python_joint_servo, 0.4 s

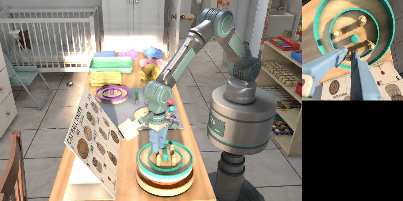R joints -23 43 85 0 52 82, 614 241 120, 1 0 -100, 86 51 1, 16. Torso joints 170. Base. Camera 977 1077 823, -33 -82 -47, -93 37 1
arm.servo_j([-0.394, 0.745, 1.482, -0.005, 0.900, 1.438])
arm.gripper.move(0.016)
torso.move(0.170)
base.move(0.000, 0.000, 0.000)

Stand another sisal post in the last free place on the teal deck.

arm.servo_j([-0.395, 0.755, 1.491, -0.006, 0.880, 1.439])
arm.gripper.move(0.011)
